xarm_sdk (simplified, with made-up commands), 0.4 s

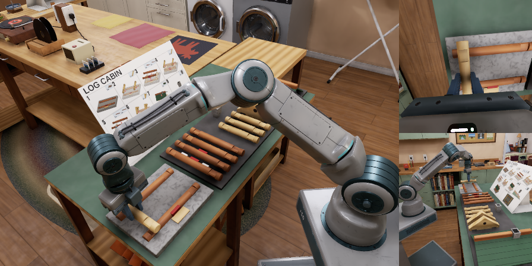R 649 -22 69, -5 -6 -100, -63 -77 8, 23. Camera 457 456 721, 1 -77 -64, -100 4 -6
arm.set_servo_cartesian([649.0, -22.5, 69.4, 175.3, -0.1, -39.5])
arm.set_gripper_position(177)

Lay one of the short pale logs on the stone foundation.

arm.set_servo_cartesian([646.5, -22.6, 58.6, 175.8, 0.0, -39.5])
arm.set_gripper_position(0)
